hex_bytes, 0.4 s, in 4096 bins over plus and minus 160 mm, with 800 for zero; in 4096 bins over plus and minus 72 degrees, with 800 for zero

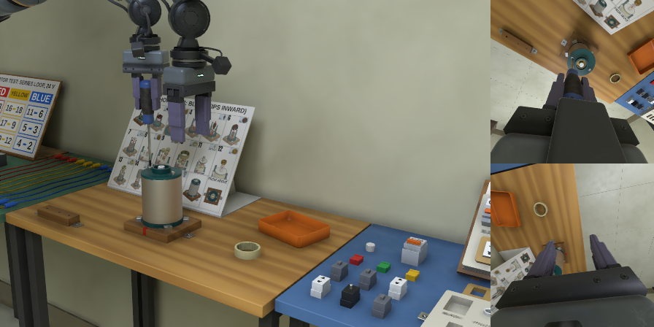R -100 225 1030, 0 100 1, -56 1 -83, 62. L -221 215 1273, 1 100 1, 98 0 -20, 30. Base. Camera 514, 0 27 96, 100 -1 0

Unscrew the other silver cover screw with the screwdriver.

80080080080080080056C80280284780D7FE5CCFE8800800800
